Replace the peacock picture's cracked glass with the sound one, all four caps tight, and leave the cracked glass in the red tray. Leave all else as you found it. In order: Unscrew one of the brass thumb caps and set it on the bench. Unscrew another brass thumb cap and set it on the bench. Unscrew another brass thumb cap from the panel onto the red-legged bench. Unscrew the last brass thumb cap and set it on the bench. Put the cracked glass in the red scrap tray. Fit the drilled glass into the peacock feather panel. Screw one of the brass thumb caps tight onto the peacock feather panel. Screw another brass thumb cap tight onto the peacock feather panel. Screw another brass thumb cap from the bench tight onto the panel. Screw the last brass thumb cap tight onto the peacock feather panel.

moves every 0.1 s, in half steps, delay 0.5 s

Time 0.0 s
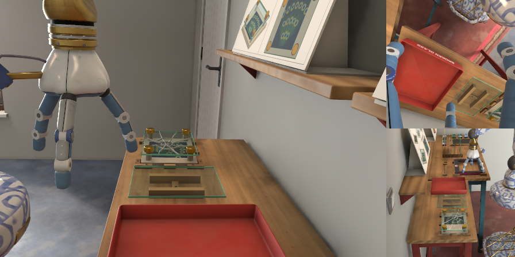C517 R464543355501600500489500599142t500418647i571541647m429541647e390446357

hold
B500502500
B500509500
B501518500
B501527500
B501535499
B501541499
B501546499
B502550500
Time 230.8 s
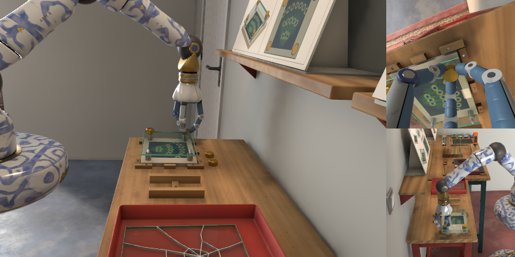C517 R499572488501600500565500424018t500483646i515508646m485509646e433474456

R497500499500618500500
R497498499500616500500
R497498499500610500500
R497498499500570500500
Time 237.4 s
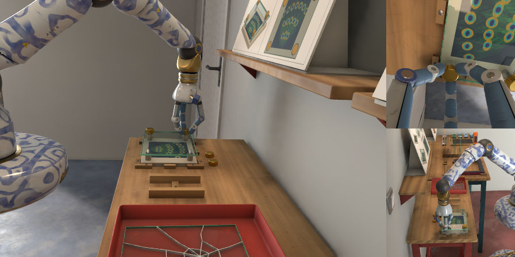C517 R499572488501600500406501533019t500482646i515508647m485509646e447477434

R500500500500616500500
R502500499500616500500
R502500499500618500500
R502500499498618501500
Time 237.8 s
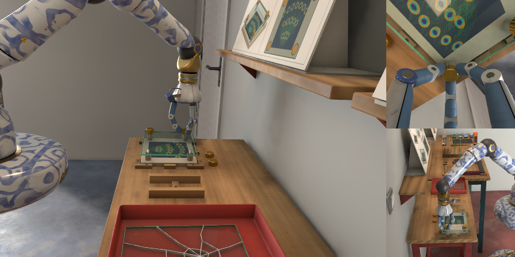C517 R499572488501600500464500593019t500482646i515508647m484509646e443475439

R499500498500618500500
R499500498500616500500
R499500498500616500500
R499500498500618500500
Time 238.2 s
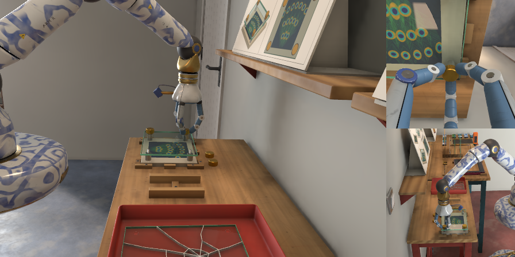C517 R499572488501600500547499588019t500482646i515508647m485509646e440474444

R499500498500618500500e481504532
R499500498498616501500
R499500498498616501500
R499500498500616500500
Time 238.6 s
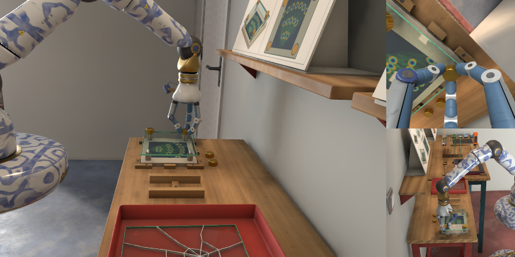C517 R499572488501600500598499522019t500482646i515509647m485510646e436474450

R499500498499618498500
R499500498500618500500i487495493
R499500498500618500500
R497500499500618500500
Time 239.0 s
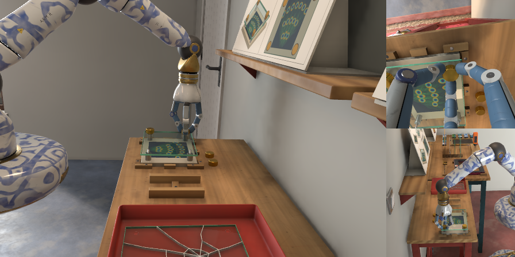C517 R499572488500600500580500440019t500482646i515508647m485510646e433474456

R497500499498618501500
R498500501498618501500
R498500501500618500500
R498500501500608500500
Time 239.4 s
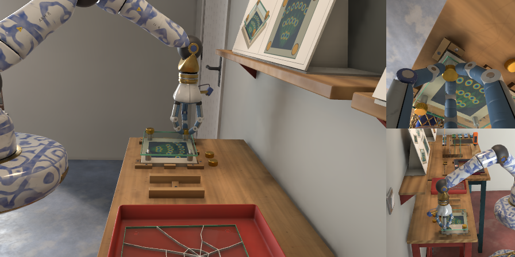C517 R499572488501600501507500400019t500482647i515508647m484509646e430476461

R500498500500570500500i486498494m508491495
hold
Ri484501494m506487495
hold
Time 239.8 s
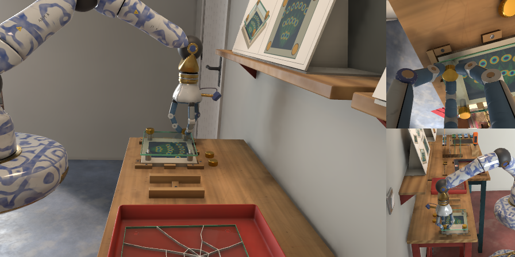C517 R499572488500600500428500430019t500482647i515508646m485510646e427478466

Rt500506498i490498496m504490497
Rt500502499i496500499m502497499
Rt500499500i501500500m500501500
Rt500499500i501501500m499501500
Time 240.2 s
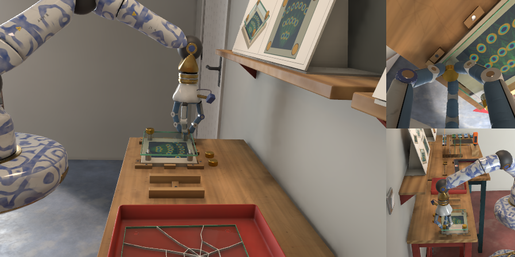C517 R499572488501600500406501465019t500482647i516505646m487512646e425480469

R500498500t500498500i501502500m498501500
R499486498t500498500i501502500m497501500
R501472494500496500500t500494500i504505500m494502500
R507464486499468498500t500491500i507507500m491502500
R514468474499434498500m492501500
R519480463499408498500i504505500
